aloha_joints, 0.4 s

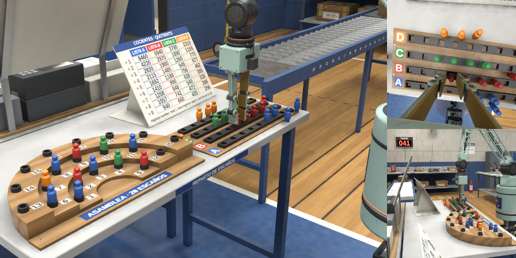R joints -11 35 133 0 12 10, 570 103 892, 0 0 -100, 0 -100 0, 34. Torso joints 150. Base. Camera -308 1374 1487, 59 -71 -39, -76 -64 0
[-0.188, 0.617, 2.323, 0.006, 0.203, 0.181, 0.19, 0.150, 0.000, 0.000, 0.000]

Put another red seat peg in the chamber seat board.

[-0.188, 0.617, 2.325, 0.006, 0.199, 0.182, 0.09, 0.150, 0.000, 0.000, 0.000]
